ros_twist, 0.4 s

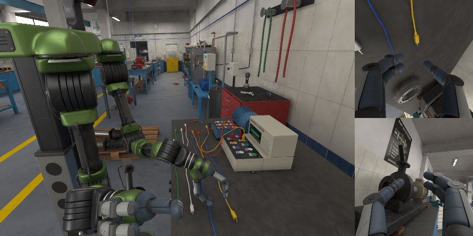R 339 -611 1339, 43 -69 58, -90 -35 26, 40, tips 0 -29 145, 12 28 147, -12 28 146. L 518 -281 1036, 47 -32 -82, 82 -18 54, 40, tips 0 29 146, 12 -28 146, -12 -28 147. Base. Camera 364 -784 1531, 4 94 -35, 100 -5 -3

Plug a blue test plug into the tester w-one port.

right_twist: {linear: {x: 0.000, y: -0.001, z: 0.000}, angular: {x: 0.00, y: 0.00, z: 0.00}}
right_gripper: {position: 0.041}
right_thumb: {thumb_x: 0.000, thumb_y: 0.000, thumb_z: 0.000}
right_index: {index_x: 0.000, index_y: 0.000, index_z: 0.000}
right_middle: {middle_x: 0.000, middle_y: 0.000, middle_z: 0.000}
left_twist: {linear: {x: -0.028, y: -0.154, z: -0.089}, angular: {x: 0.32, y: 0.89, z: 0.17}}
left_gripper: {position: 0.040}
left_thumb: {thumb_x: 0.000, thumb_y: 0.000, thumb_z: 0.000}
left_index: {index_x: 0.000, index_y: 0.000, index_z: 0.000}
left_middle: {middle_x: 0.000, middle_y: 0.000, middle_z: 0.000}
cmd_vel: {linear: {x: 0.000, y: 0.000}, angular: {z: 0.000}}
